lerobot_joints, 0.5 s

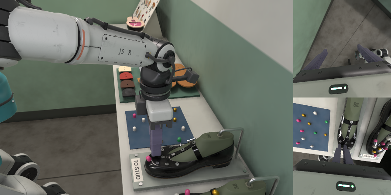R joints 30 120 -51 111 109 -66 38, 267 -552 66, 1 -1 -100, -65 -76 0, 10. L joints -43 123 35 78 116 -83 8, 483 473 138, 0 0 -100, 0 -100 0, 128. Torso joints 282. Camera -98 -832 522, 64 54 -55, 64 -76 0
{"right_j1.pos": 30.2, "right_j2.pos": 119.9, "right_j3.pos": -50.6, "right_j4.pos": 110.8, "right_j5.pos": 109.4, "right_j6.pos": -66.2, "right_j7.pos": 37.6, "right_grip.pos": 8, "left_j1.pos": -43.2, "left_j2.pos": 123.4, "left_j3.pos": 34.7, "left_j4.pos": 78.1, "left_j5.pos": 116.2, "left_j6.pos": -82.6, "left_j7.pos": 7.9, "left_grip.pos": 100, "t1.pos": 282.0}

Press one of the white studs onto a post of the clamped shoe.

{"right_j1.pos": 30.8, "right_j2.pos": 120.5, "right_j3.pos": -50.8, "right_j4.pos": 110.9, "right_j5.pos": 110.3, "right_j6.pos": -66.5, "right_j7.pos": 37.0, "right_grip.pos": 19, "left_j1.pos": -43.0, "left_j2.pos": 123.5, "left_j3.pos": 34.8, "left_j4.pos": 78.0, "left_j5.pos": 116.2, "left_j6.pos": -82.8, "left_j7.pos": 7.8, "left_grip.pos": 100, "t1.pos": 281.1}
